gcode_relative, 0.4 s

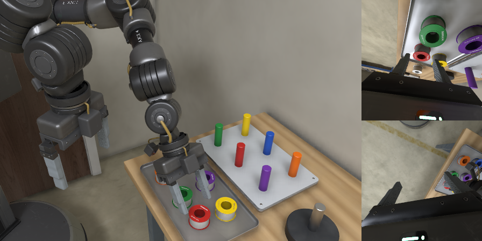R 557 -46 958, 0 0 -100, 0 100 0, 110. L 720 93 787, 47 -22 -86, 42 91 0, 59. Camera 916 -373 1366, -36 73 -58, 90 44 0

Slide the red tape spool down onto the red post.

T2 G91 G1 X0.4 Y-0.7 Z-26.8
